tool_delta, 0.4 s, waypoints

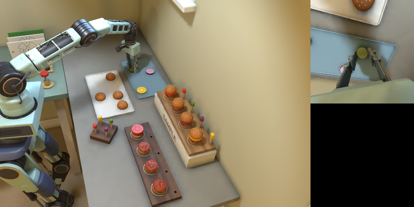R -93 1015 1390, 5 100 6, -75 0 67, 40. Base. Camera 1044, 3 69 73, 100 -4 0

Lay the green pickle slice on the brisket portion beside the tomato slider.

R509486475500500500498 B500500500
